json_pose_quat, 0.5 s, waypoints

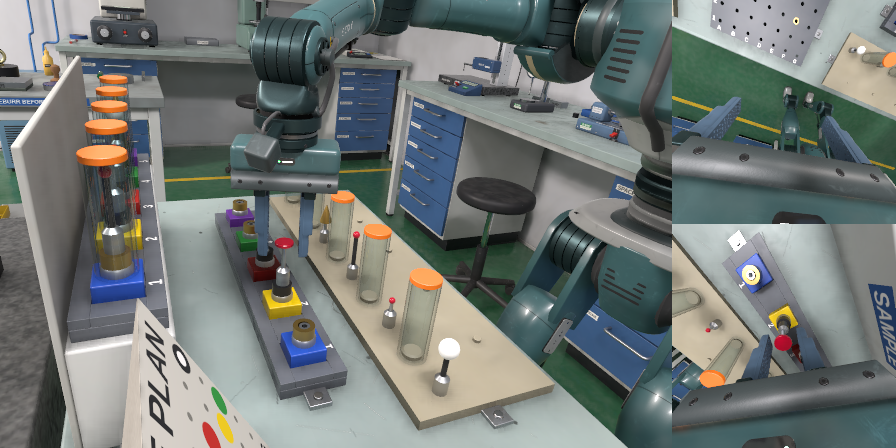R 583 -130 959, -1 0 -100, 89 -46 0, 34. L 371 251 1159, 0 0 -100, 0 -100 0, 110. Base. Camera 794 304 1213, -49 -76 -42, -86 51 8
{"right": {"position": [0.583, -0.130, 0.959], "rotation": [0.002, -0.853, -0.522, 0.002], "gripper": 0.034}, "left": {"position": [0.371, 0.251, 1.159], "rotation": [0.000, 1.000, 0.000, 0.000], "gripper": 0.110}, "base": [0.000, 0.000, 0.000]}

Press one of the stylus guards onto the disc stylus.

{"right": {"position": [0.542, -0.124, 1.009], "rotation": [0.001, -0.815, -0.579, 0.001], "gripper": 0.054}, "left": {"position": [0.370, 0.251, 1.159]}}
